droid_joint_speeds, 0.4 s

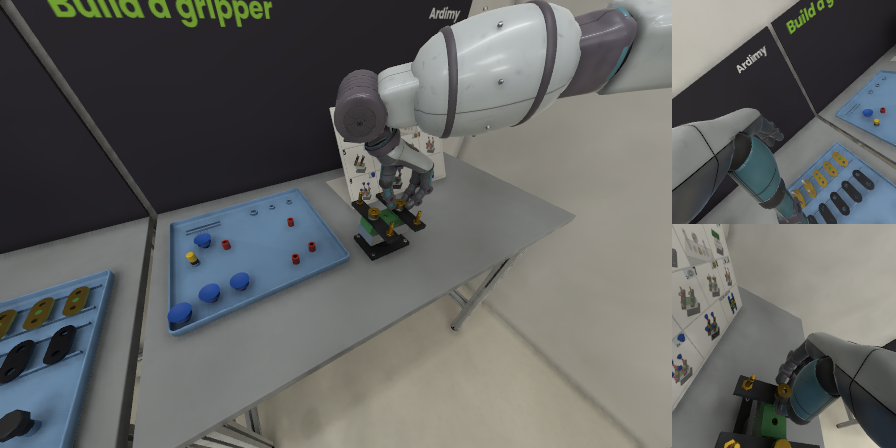R joints 151 47 -118 120 90 -112 157, 623 -284 125, 0 -3 -100, -4 -100 3, 19, tips 20 38 153, 33 77 154, 9 77 154. L joints 45 81 36 116 88 -104 21, 505 548 357, 0 0 -100, -100 0 0, 119, tips 21 14 152, 30 -130 154, 6 -130 154. Torso joints 365. Base. Head -15 42. Camera 238 -21 441, 72 -19 -67, -26 -97 0

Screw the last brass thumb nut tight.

[0.12, 0.26, -0.06, 0.39, -0.67, 0.38, -1.05, 0.82, -0.002, -0.018, 0.001, 0.001, 0.008, 0.000, 0.000, 0.010, 0.002, 0.00, -0.01, 0.00, 0.00, 0.00, -0.01, 0.00, 0.00, 0.000, 0.000, 0.000, 0.000, 0.000, 0.000, 0.000, 0.000, 0.000, 0.002, 0.000, 0.000, 0.000, 0.00, 0.00]
